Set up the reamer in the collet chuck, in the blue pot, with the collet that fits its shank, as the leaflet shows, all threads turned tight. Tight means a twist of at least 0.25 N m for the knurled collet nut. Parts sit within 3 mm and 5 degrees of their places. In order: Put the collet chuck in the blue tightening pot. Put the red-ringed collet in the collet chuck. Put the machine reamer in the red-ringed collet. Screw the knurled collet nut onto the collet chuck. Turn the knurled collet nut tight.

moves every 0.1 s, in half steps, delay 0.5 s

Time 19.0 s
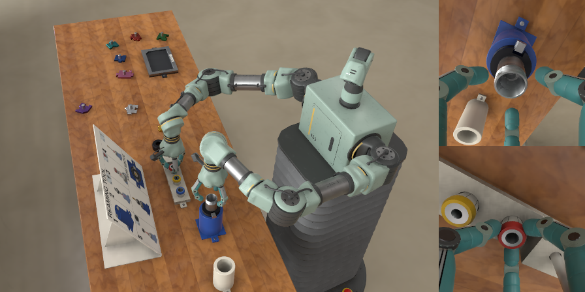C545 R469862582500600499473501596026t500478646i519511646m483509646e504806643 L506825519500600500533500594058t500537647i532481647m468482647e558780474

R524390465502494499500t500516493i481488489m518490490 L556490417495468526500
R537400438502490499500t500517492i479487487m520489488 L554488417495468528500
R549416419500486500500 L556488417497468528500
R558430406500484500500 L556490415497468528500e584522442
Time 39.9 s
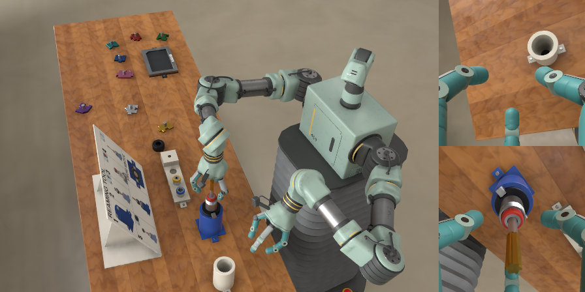C545 R506816519500600500439500580070t500457646i537522646m463521646e504772589 L540810461448580469455506589058t500537647i532481647m468482647e616781431

R470522572471500539500
R468526573469500539500
R466530575472500541500
R464534582475500540500
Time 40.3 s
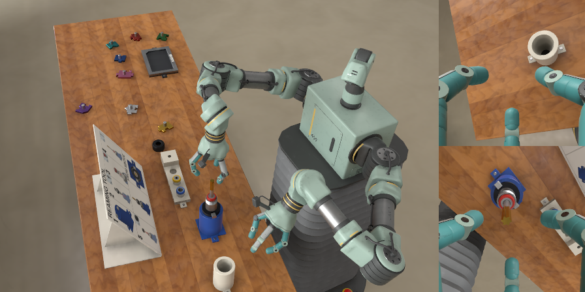C545 R504799522493600495439500580070t500457646i537522646m463521646e506759592 L540810461448580469455505589058t500537647i532481647m468482647e616781431

R458540592482502534500e501560620
R452546600491502527500e511556617
R449550603501504520500e516552607
R446550601510504514500
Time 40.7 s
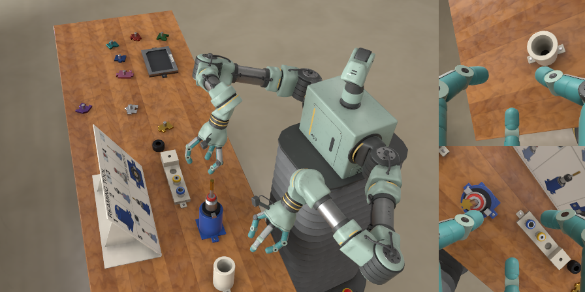C545 R497802535468592476439500580070t500457646i537522646m463521646e501766612 L540810462448580469455506589058t500537647i532481647m468482647e616782431

R448550599513506509500
R448550599515506508500
R448550601515506508500
R448552601516506504500
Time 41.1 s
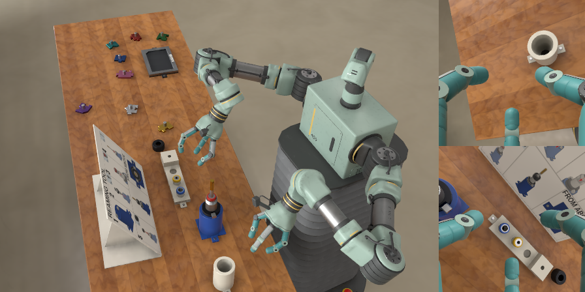C545 R488810551450580467441495580070t500457646i537522646m463521646e500776634 L540810462448580469455506589058t500537647i532481647m468482647e616782431

R448552599516506500500
R449556596516504491500
R449560595515504479500
R452562590512502468500
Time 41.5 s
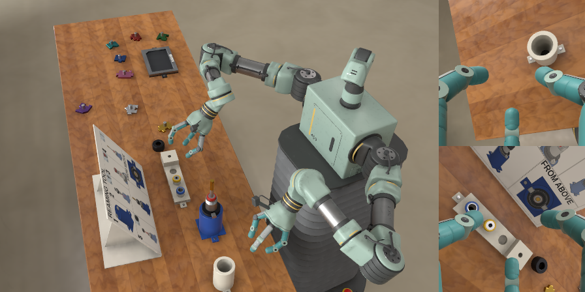C545 R478820570443579475444485581070t500457646i537522646m463521646e505783652 L540810462448580469455506589058t500537647i532481647m468482647e616782431

R453562581512500460500
R458560573510500454500
R458560569512500451500
R460556567510500452500
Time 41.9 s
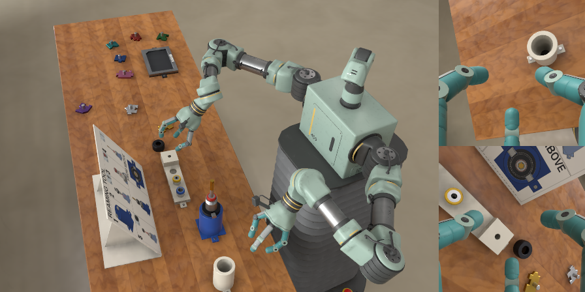C545 R467830588445582485446478581070t500457646i537522646m463521646e512787665 L540810462448580469455506589058t500537647i532481647m468482647e616782431

R464550559509500458500
R470542551507500465500
R479532539505500474500
R488520526504500482500
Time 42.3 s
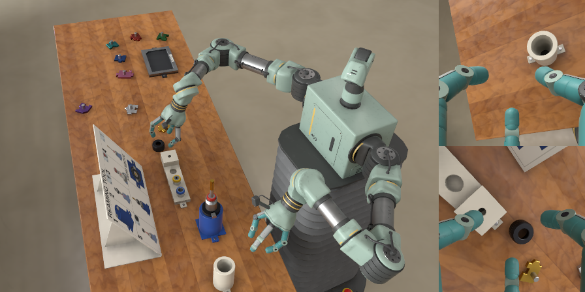C545 R460841602465593492442485580070t500457646i537522646m463521646e514789669 L540810462448580469455506589058t500537647i532481647m468482647e616782431

R495508514
hold
hold
hold
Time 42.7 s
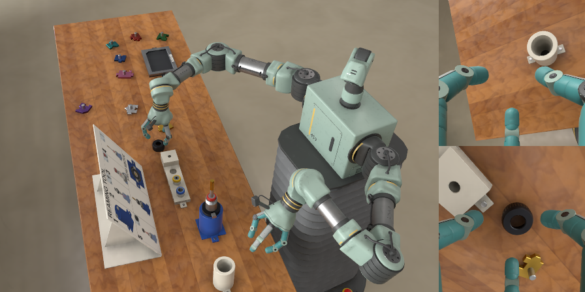C545 R453853614495600498439499579070t500457646i537522646m463521646e511790663 L540810462448580469455506589058t500537647i532481647m468482647e616782431

hold
hold
R501496498502500499500
R503496497
hold
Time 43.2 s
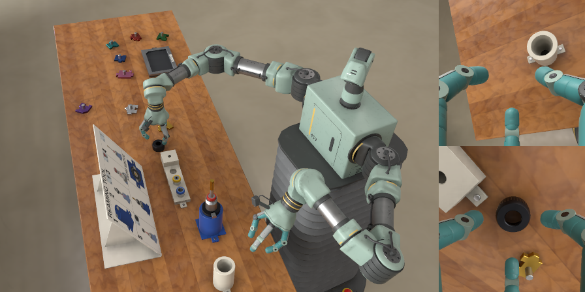C545 R452855617500600499439501579070t500457646i537522646m463521646e509790659 L540810462448580469455506589058t500537647i532481647m468482647e616782431

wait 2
R502502499500492500500t500502500i498499500m502499500
R502506499500484500500t500503500i496498500m504498500
R502512499500472500500t500510498i487493497m513493497
R500514500500466500500t500503500i496498500m504498500
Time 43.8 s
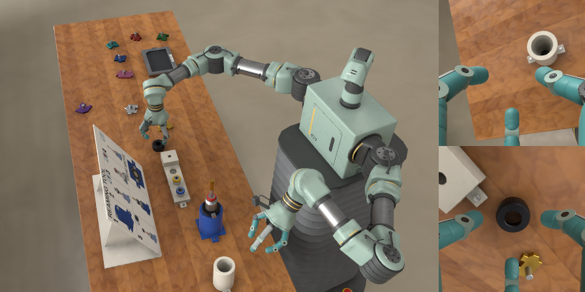C545 R452855617500600500439500579070t500457646i537522646m463521646e508790659 L540810462448580469455506589058t500537647i532481647m468482647e616782431

R500516500500460500500t500511498i487492497m513492497
R500518500500458500500t500497501i505503502m495503502
R502524499498462501500t500496501
R502532501498470501500
